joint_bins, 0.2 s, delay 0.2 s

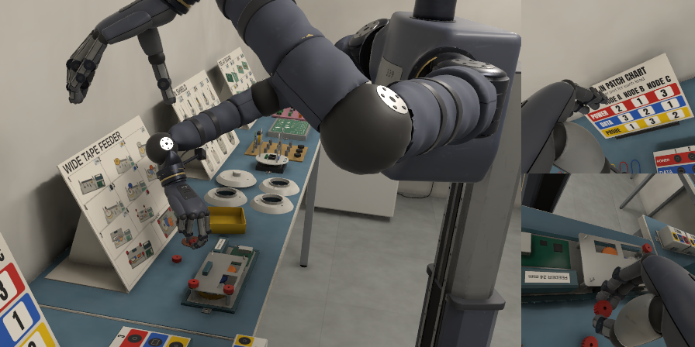R joints 51 39 -73 76 101 -80 -102, 455 -186 62, 1 1 -100, -64 77 0, 13, tips 16 33 124, 24 62 125, 6 61 125, -10 41 58, -21 40 53. L joints 92 51 -58 103 70 -98 44, 560 254 503, 0 0 -100, -100 0 0, 96, tips 15 12 123, 21 -106 124, 4 -106 125, -13 -107 122, -28 -104 102. Torso joints 862. Base. Camera 475 1068 699, -12 -93 -35, -99 10 7

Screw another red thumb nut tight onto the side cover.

134 116 116 133 114 104 91 1 128 127 128 128 128 128 128 128 128 128 129 128 128 128 128 128 128 128 128 128 128 128 255 128 128 128 128 128 128 128 128 128 128 128 128 128 128 128 128 128 128 128
